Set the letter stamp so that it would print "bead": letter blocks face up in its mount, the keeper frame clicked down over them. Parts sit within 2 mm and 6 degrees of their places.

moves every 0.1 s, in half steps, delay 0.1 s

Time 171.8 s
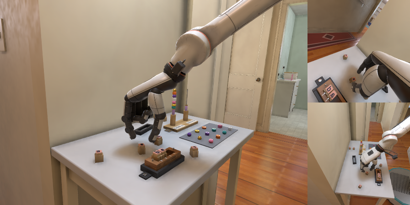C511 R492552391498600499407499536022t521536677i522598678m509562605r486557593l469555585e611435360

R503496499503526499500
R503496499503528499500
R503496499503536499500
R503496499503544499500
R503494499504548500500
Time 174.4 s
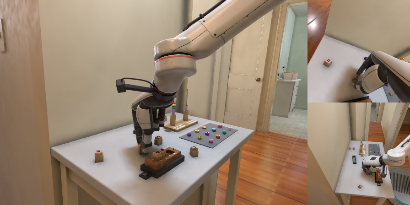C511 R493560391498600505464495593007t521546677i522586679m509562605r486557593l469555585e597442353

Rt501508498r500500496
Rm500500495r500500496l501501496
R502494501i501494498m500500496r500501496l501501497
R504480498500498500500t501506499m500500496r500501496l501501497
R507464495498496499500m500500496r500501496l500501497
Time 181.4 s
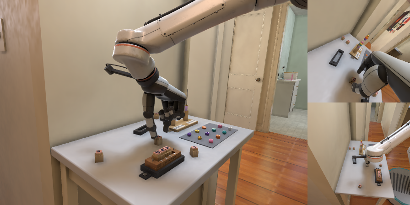C511 R505554408504600504562494578023t522536676i522598678m509562605r486557593l470555584e582456360

hold
R502512497499502502500t500502500i500497500
R501524494t500505500i500495500
R500526496i500495500
R501520498t500504500i500495500
R503510499t500504500i500495500
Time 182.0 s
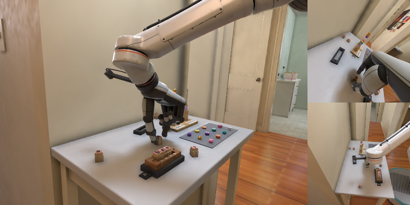C511 R505558407504600504563495578017t522540676i522594678m509562605r486557593l470555584e581457360

R503504499i500495500
Rt499504500i500494500
Rt499504500i500494500
Ri500494500
Rt500499500i500498500
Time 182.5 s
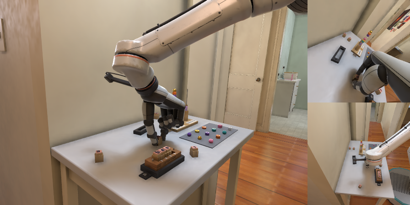C511 R505560407503600504563495578008t521545677i522587678m509562606r486557593l470555584e580458360

Rt501503499i501496498m500500499r500500499l500500499
Rt501507498i501494497m500499495r500500496l501501496
Ri501495498
Ri501495499m500500495r500500496l501501496
R503496499m500500495r500500496l501501496
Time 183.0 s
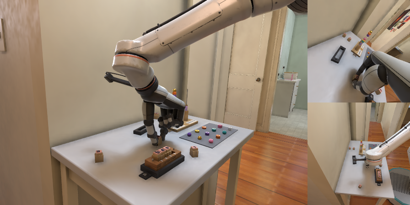C511 R505560407503600504563495578006t521545676i522584678m509561602r486557590l470556581e580458360

R504480498500496500500r500501496
R507466492499488502500m500500496r500501496l500501497
R508464482496474502500m500500496r500501496l500501497
R511470474494460503500
R511476469494452503500m500501496r500501497l500501498
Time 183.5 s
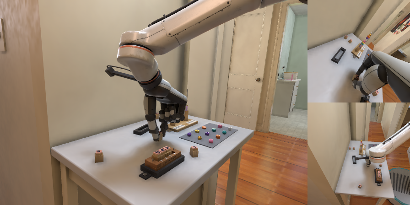C511 R506555405502600503554496584006t521545676i523585678m509562595r486558584l470558576e585453359

R514480469494446503500
R512482468494444503500r499502499
R512482468492442502500
R511482469490444501500
R512482468490444501500
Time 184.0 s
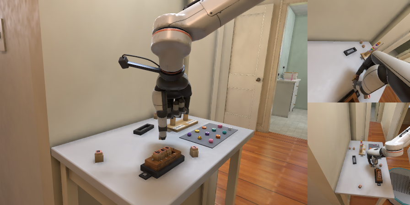C511 R508550396501600497506503600007t521545676i523585678m509563592r486560582l469559574e603439354

R510482467491442499500
R510484467491442499500
R509484468489444498500
R509486468490446497500
R507488472492452498500
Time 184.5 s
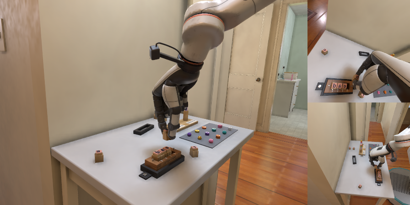C511 R511546386508599491448512585007t521545676i523585678m509563592r485560582l469559574e620431353

R507494476494460499500
R505502484497472498500
R503506490497482498500
R503506495497490501500
hold
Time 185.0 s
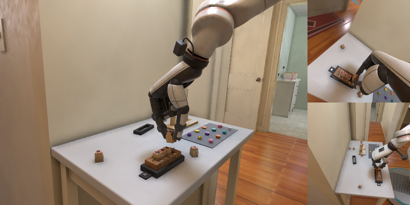C511 R512546381513599491426516566007t521545676i523585678m509563592r485560582l469559574e622430353

hold
hold
R503508502502502504500
R504516500504504505500
R503520499
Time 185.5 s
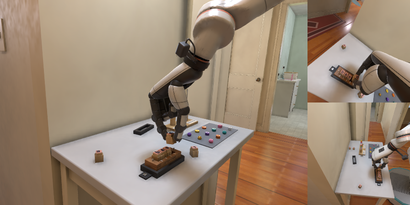C511 R512547381512599491426515565007t521545676i523585678m509563592r485560582l469559574e623430353

R501518498502500501500
R501514498
R499506497
R499504497
R501504498t502507499
